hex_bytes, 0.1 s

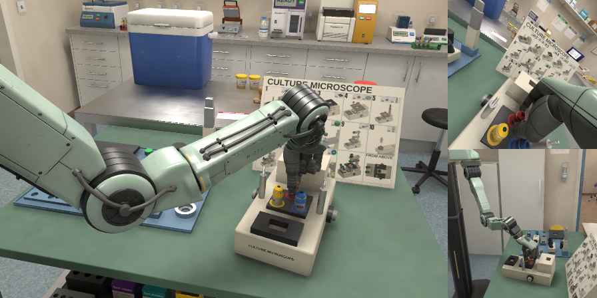R 180 443 707, 1 100 1, 41 -1 91, 15, tips 19 33 149, 20 80 150, 8 54 85, -13 49 76. Camera 561, 1 45 89, 100 -3 0

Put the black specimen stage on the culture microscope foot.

801800800800800800DDA8008008008008008008017FE80C800800800
